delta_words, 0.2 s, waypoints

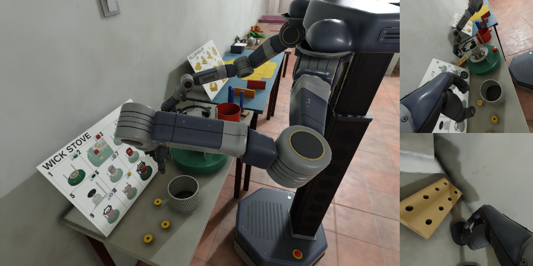R -195 673 1046, 0 100 0, -99 0 -13, 2, tips 15 34 124, 16 59 125, 7 43 72, -10 40 64, -21 39 58. L -121 436 458, 0 100 0, 6 0 -100, 39, tips 15 -20 124, 23 -73 126, 6 -74 126, -10 -40 65, -21 -39 60. Base. Camera 700, -3 59 80, 100 4 0

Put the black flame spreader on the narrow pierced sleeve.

R right 1 up 12 close 2t501513496i502488496m500500497r500500497l501500498 L right 0 tipaway 0 open 1t500500500i500500500m500500500r500500500l500500500 B500500500
